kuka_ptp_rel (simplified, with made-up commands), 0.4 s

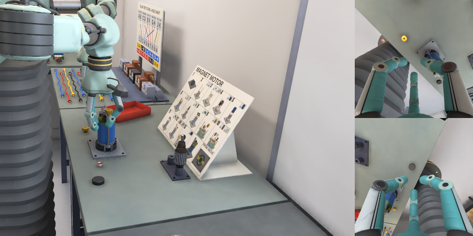R joints 100 60 -103 130 -120 100 38, 378 -268 1000, 0 0 -100, -100 -2 0, 30, tips 0 -23 147, 20 11 147, -19 11 146. L joints 93 26 -95 131 -123 104 74, 343 74 996, 0 0 -100, 100 3 0, 34, tips 0 25 147, 21 -12 147, -22 -12 147. Torso joints 416. Base. Camera 391 -1198 1378, 19 91 -36, 98 -18 8

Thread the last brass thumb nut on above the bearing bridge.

R: GRIP(29.8)
L: PTP_REL {A1 -6.24, A2 3.73, A3 4.20, A4 3.37, A5 -6.52, A6 6.38, A7 33.23}
L: GRIP(33.4)
